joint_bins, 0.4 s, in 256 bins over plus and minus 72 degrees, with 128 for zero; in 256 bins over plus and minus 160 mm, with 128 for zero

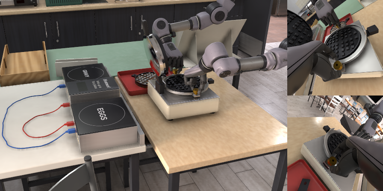R joints 28 6 54 -141 97 64, 485 -137 131, 1 0 -100, -36 93 0, 13, tips 11 27 124, 22 67 125, 5 43 67, -11 41 60, -27 38 54. L joints 11 4 78 -142 75 110, 475 98 130, -1 1 -100, -43 90 1, 15, tips 14 -25 124, 22 -67 125, 5 -43 67, -11 -40 60, -27 -37 54. Torso joints 635. Base. Camera 1026 1271 747, -23 -86 -45, -96 26 0

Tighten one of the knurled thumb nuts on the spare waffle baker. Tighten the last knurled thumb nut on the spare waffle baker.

144 121 105 100 143 80 0 130 135 127 127 121 126 128 128 129 128 128 129 128 128 129 115 123 148 100 110 181 0 129 116 125 127 138 125 128 128 128 128 128 128 128 128 128 128 128 128 128
